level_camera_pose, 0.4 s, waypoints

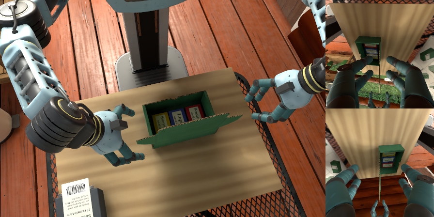R -79 568 175, 39 90 19, -24 -10 96, 90, tips 19 -53 131, 19 53 131, -19 53 131, -19 -53 131. L 241 569 254, -44 90 -1, 24 11 -96, 28, tips 18 22 131, 19 -23 131, -19 -23 131, -19 22 131. Base. Camera 1560, 0 92 40, 100 0 0
R480642294539590519476490596090t500500500i500500500m500500500r500500500 L560642314456590499524511404028t500500500i500500500m500500500r500500500 B500500500

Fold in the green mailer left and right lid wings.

R482647294538591518476491597065t500514500i500487500m500486500r500512500 L558647313456590499524511404028t500501500i500500501m500499500 B500501500
